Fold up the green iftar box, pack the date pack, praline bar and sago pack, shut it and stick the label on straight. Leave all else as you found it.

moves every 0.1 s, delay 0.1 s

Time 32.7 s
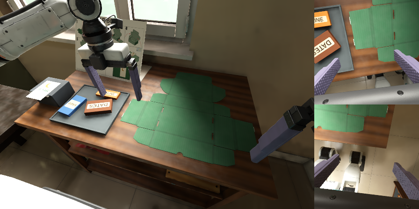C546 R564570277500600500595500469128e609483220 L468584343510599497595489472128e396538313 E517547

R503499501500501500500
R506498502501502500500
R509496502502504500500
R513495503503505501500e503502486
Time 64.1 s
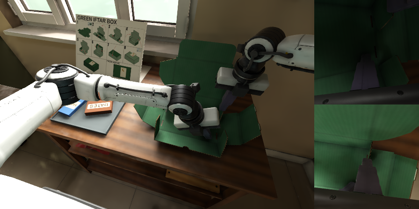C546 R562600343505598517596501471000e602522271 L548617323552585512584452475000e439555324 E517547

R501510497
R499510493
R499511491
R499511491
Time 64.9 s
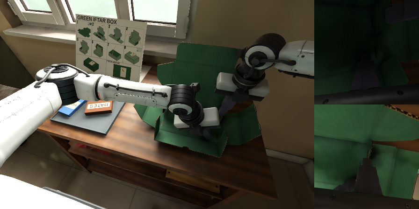C546 R561602339505598518596501471000e604522269 L548617323552585512584452475000e439555324 E517547

L494500503502507504500
L488492506504514507500
L484487508505517507500
L485482507505518506500
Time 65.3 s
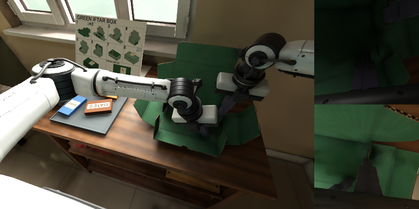C546 R561602338504598517596501471000e603522269 L545615324548588509583459462000e438552324 E517547

L485482506505518507500
L484483506505517507500
L483484506504517507500
L482485506504517507500e494483501
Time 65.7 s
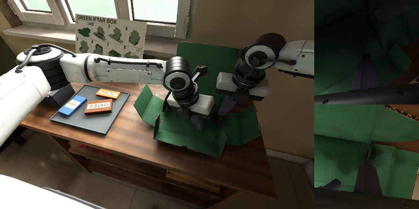C546 R561602339504598517596501471000e603522269 L538607326541591504573470438000e436544325 E517547

L482486505505517507500e496482501
L481487505505517507500
L481488505505517507500
L481487506505517506500
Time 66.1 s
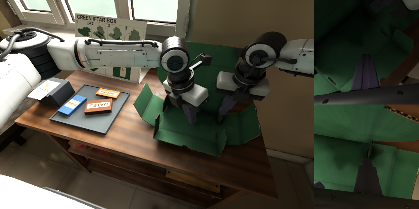C546 R561601338504598517596501471000e603522269 L530600329532595501556482419000e433537326 E517547

L481487505504517507500
L481487505504517507500
L480489504505517507500
L479491502505517507500
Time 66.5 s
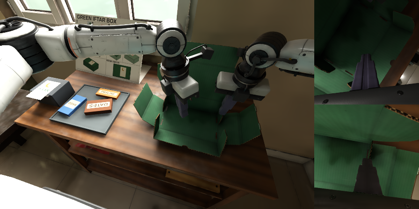C546 R561601338504598517596501471000e603522269 L521594331524597501535493406000e431532325 E517547

L478494500505517507500
L477497498505517507500
L476500496505517507500
L477501496504517507500e488491497
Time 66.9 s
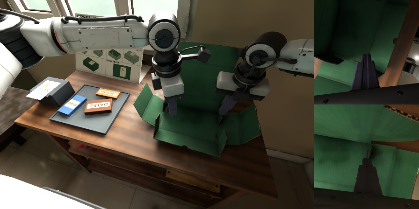C546 R561601338504598517596501471000e603522269 L511592330515599504509503400000e427529325 E517547

L477502495504517507500e488492497
L477502495505517507500
L480507496505517507500
L484512497504516506500
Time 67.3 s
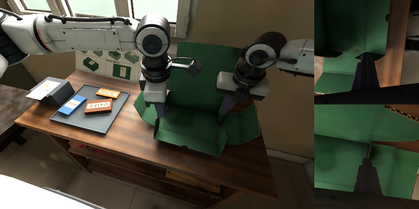C546 R561601339504598517596501471000e603522269 L501592328507599510483511402000e422526324 E517547

L490514498502510504500
L497512500
L502506506
L505501512
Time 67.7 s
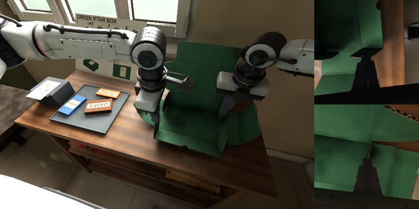C546 R561601339504598517596501471000e603522269 L498597328504599512470512405000e420528323 E517547

L507502519
L509504524
L509507527
L509510527500500500520
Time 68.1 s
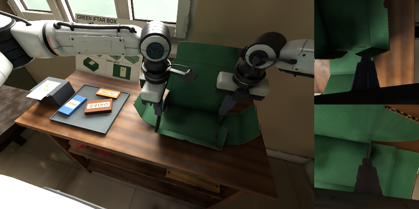C546 R561601339504598517596501471000e603522269 L501597336503599512470512405000e423529324 E517547

L509513525
L509515523
L508513521e511503502
L505512516
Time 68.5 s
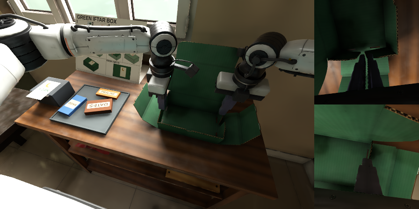C546 R561601339504598517596501471000e603522269 L505600346504599512470513406016e428531325 E517547

L503515509
L501515504500499500500
L500513499
hold
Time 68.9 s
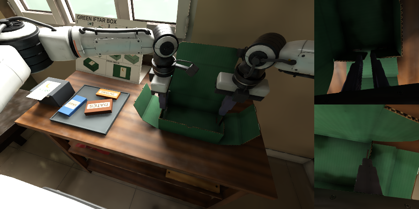C546 R561602338504598517596501471000e603522269 L506603350504599512470513405019e430532326 E517547

hold
R502486498
R504467493
R513461487502500504500
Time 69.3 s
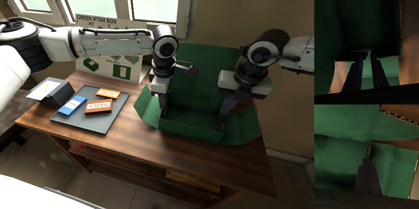C546 R561597337504598517596501471000e604521268 L506603350504599513470513405019e430532325 E517547

R525469480504501508500
R536478477506501511500
R539484479507501511540e538506445
R542491482507501512540e532513445
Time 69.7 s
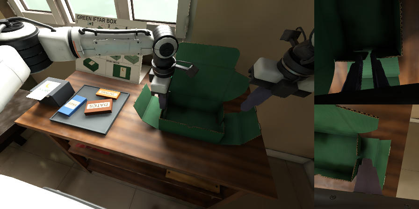C546 R573585328493597525594515471000e617518253 L506603350504599513470514405019e430532325 E517547

R544499485506502512540e526518447
R545508487506502512540e520521449
R541515489507501512528e514521454
R532529491507501511500
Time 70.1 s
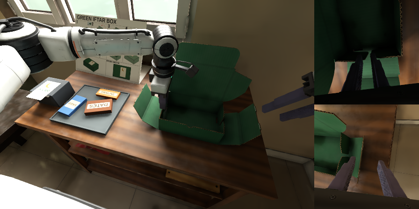C546 R591585322477591535589534471062e628525229 L506603350504599513470514405019e430532325 E517547

R521539494507502510500
R501542500504501507500
R481535507
R464513512501501499500
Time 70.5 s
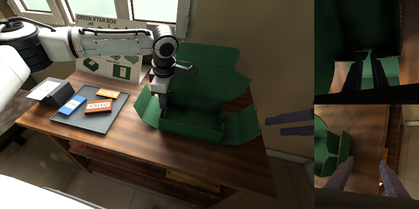C546 R596601320466584543584548473062e630534217 L506603350504599513470514405019e430532325 E517547

R456492514502502500500
R459487513505502505500e498496511
R465493511507502511500
R468499509507502512500
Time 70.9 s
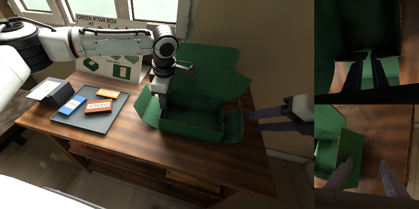C546 R579599326463580548581553474062e630534224 L506603350504599513470514405019e430532325 E517547

R469503509506502511497
R472507509505501506500
R477510507502501501494
R478509506500501496500
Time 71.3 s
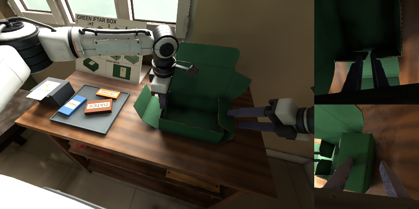C546 R567601330456570556573565477062e629537226 L506603350504599513470514405019e430532325 E517547

R479505506499501492500
R481504505497501487497e489487533
R485503505496501483493
R490503504497501481500
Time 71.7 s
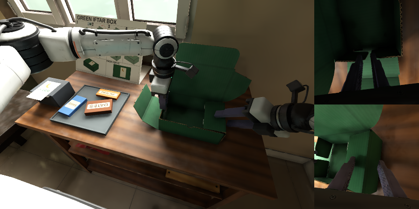C546 R558603332467577555581553474050e627535236 L506604350504599513470514405019e430533325 E517547

R494504503498502481496
R497505502499502480500
R499505501499501481495
R500507501500501482500
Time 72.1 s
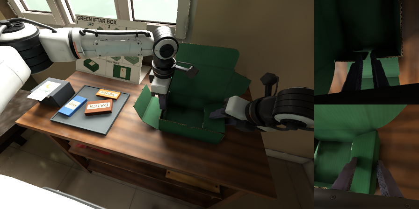C546 R556604333493584554592526471042e620530251 L506604350504599513470514405019e430532325 E517547

R500508501501501483490
R502510500502500485490
R501512499502500488490e485499517
R503512499501500494493
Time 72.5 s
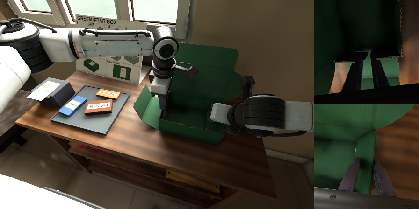C546 R558607333515582556595503469024e612528262 L506604350504599513470514405019e430532326 E517547

R502512498499499499490
R505513498
R507511498498500500475
R506508498
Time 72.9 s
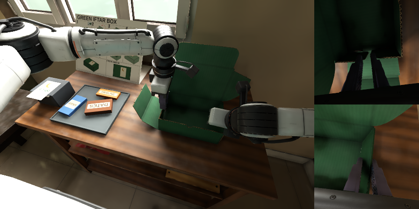C546 R559608332518580557595501470015e610528264 L506603350504599513470514405019e430532326 E517547

R504507499
hold
hold
hold
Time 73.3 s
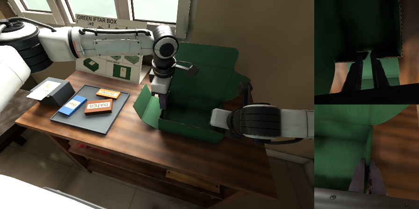C546 R559609332517580557596501470009e611528263 L506603350504599513470514405019e430532326 E517547

hold
hold
hold
hold
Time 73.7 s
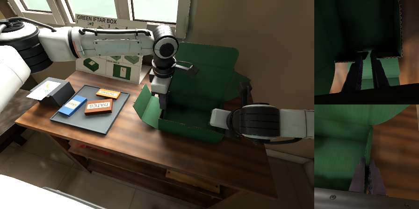C546 R559609332518580557596500470008e611528263 L506603350504599513470514405019e430532325 E517547

hold
L499506498
L499491497
L499476496498499501481
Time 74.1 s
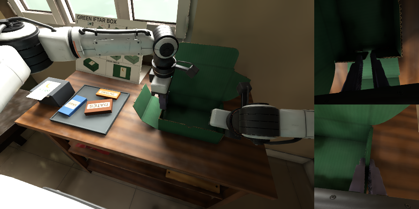C546 R559609332518580557596500471008e610528263 L506603350504599513470513405019e430532325 E517547

L503476494498492499500
L505488490497485498500
L506495489497482498500
L506495489497482498500e504495500
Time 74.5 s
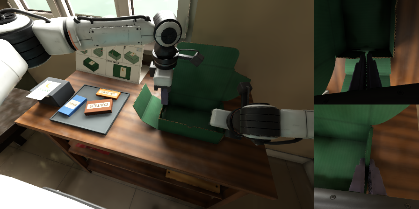C546 R559609332517580557596500470008e611528263 L507595346504599510485510402000e430529325 E517547

L507496489496482497500
L509497490496482497500
L511498492496482498500
L512498494497482498500
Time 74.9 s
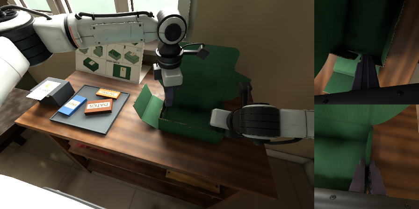C546 R559609332518580557595500470008e611528263 L510593341505600506513505401000e432528325 E517547

L513499496497482498500
L513500497497482497500
L514500497496482497500
L514500497496482497500e508498500
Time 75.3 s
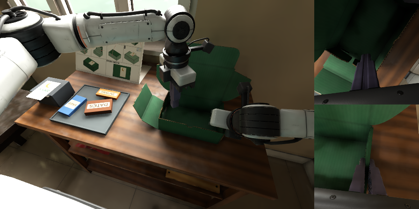C546 R559609332518580557595500470008e611528263 L515592339508600503539500408000e436528325 E517547

L514501498497482498500
L514500498497482498500
L514500497497482497500
L514500497497482497500
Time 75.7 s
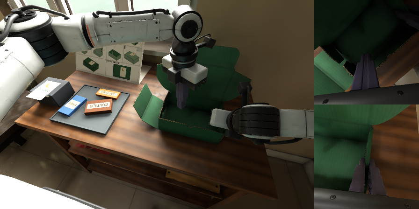C546 R559609332518580557595500470008e611528263 L522592338510599500563494423000e440528325 E517547

L513500498497482498500
L516501498497483498500
L530502498496485497500
L545502499495486497500
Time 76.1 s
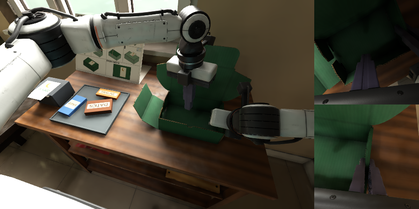C546 R560609332518580557595500470008e611528263 L529592337514599499581488442000e444529325 E517547

L553502498495486498500e548500491
L553504498496487498500
L548510496497487498500
L539516494497488498500
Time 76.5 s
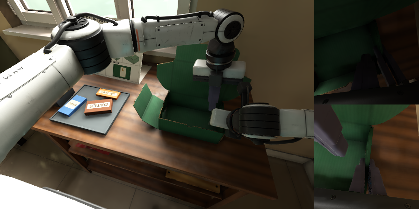C546 R559609332518580557595500470008e610528263 L550593335517598494590482461000e464530321 E517547

L523512496498492498500
L508505499
hold
hold
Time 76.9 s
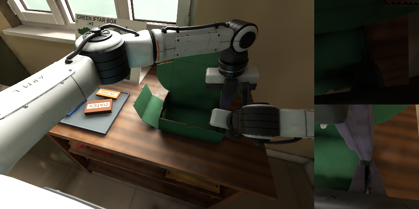C546 R560609332518580557595500470008e611528263 L559597333519598493593479471000e474533317 E517547

hold
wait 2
L501501501
hold
hold
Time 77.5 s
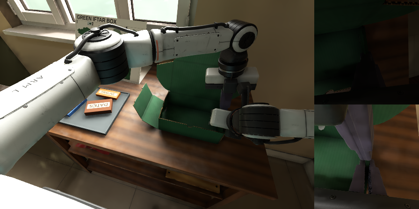C546 R559609332518580557595500470008e611528263 L559597333520598494593479470000e473533317 E517547

hold
R500507499499500501508 L500506500
R499509499 L500513500
R498512499 L500516501
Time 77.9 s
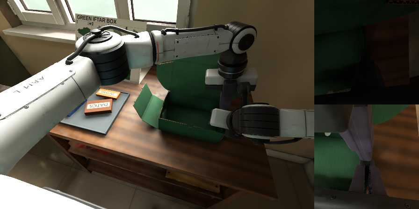C546 R559609332518580557595500470008e611528263 L559599333520598493593479470000e473534318 E517547

R498514499 L500518501
R498516498498500501508 L500522501
R498517498 L500525501
R498515499 L500526501
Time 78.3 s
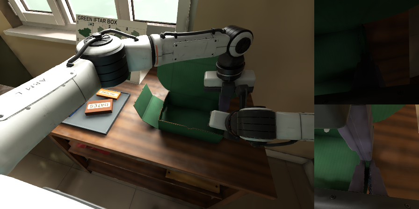C546 R560611333519580557595499469010e611529264 L559600334521597493593478470000e473536319 E517547

R499513500
hold
hold
R499509500
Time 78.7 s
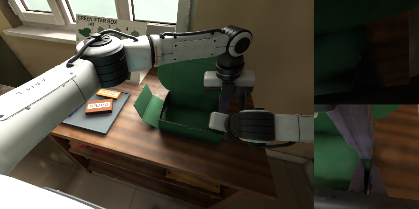C546 R560612332518580557595500470009e611530264 L559600334522597493593477470000e473536319 E517547

hold
hold
hold
hold
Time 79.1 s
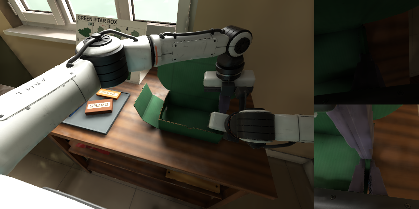C546 R560612332518580557595500470009e611530264 L559600334522597493593477470000e473536319 E517547

hold
hold
hold
hold
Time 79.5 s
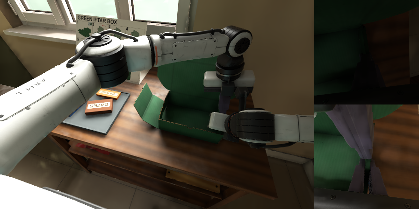C546 R560612332518580557595500470009e611530264 L559600334522597493593477470000e473536319 E517547

hold
hold
hold
hold
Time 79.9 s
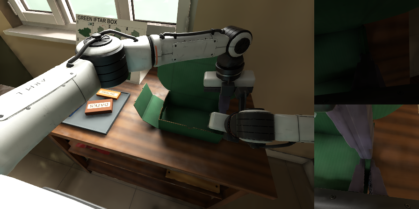C546 R560612332518580557595500470009e611530264 L559600334522597493593477470000e473536319 E517547

hold
hold
hold
hold
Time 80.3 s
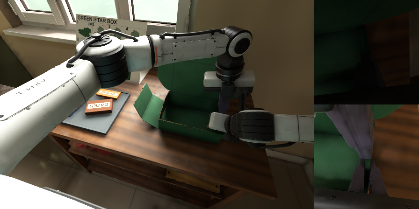C546 R560612332518580557595500470009e611530264 L559600334521597493593477470000e473536319 E517547

hold
hold
hold
hold
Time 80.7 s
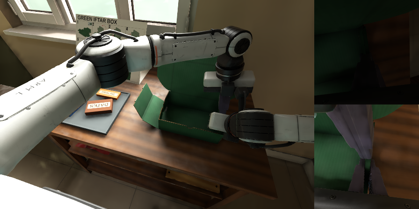C546 R560612332518580557595500470010e611531264 L559600334521597493593478470000e473536319 E517547

hold
hold
hold
hold
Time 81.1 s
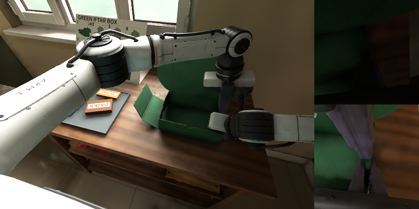C546 R560612332518580557595500470009e611531264 L559601334521597493593478470000e473536319 E517547

hold
hold
hold
hold
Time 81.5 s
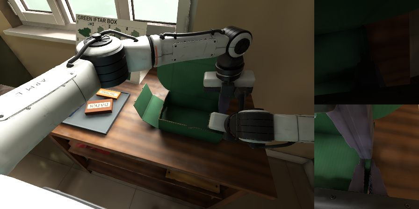C546 R560612332518580557595500470009e611531264 L559601334521597493593478470000e473536319 E517547

hold
hold
R499506501499500501490 L500519501
Re499502501 L499500500e501494500
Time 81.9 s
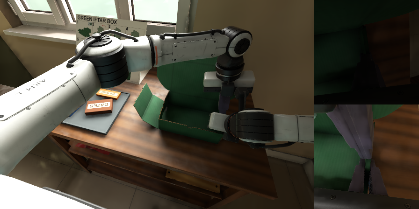C546 R560613332518580557595500470009e611531264 L559601334521597493593478470000e473536319 E517547

L495480499
R499506500 L479471504
L461475510
L452486515501499498500
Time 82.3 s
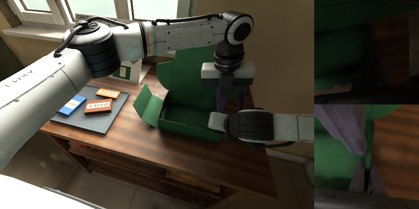C546 R559612332518580557595500470009e610530264 L552592335520598494593479470000e468531320 E517547

L450492516502499495500e437495513
L448494515503499494500
L448494515503498495500
R500506499 L449494515502498495500
